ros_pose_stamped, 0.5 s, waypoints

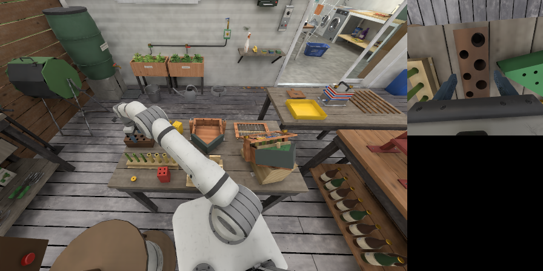R 687 380 91, 0 0 -100, 95 -30 0, 74. Base. Head -17 50. Camera -2 127 789, 62 -19 -76, -29 -96 0
pose: {position: {x: 0.6875, y: 0.3798, z: 0.0914}, orientation: {x: -0.806, y: -0.591, z: 0.000, w: 0.003}}
gripper: {position: 0.0740}
base: {forward: 0.0000, left: 0.0000, turn_left: 0.000}
head: {pan: -0.299, tilt: 0.868}

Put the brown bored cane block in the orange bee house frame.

pose: {position: {x: 0.6879, y: 0.3802, z: 0.0684}, orientation: {x: -0.806, y: -0.591, z: -0.001, w: 0.003}}
base: {forward: 0.0002, left: 0.0000, turn_left: 0.000}
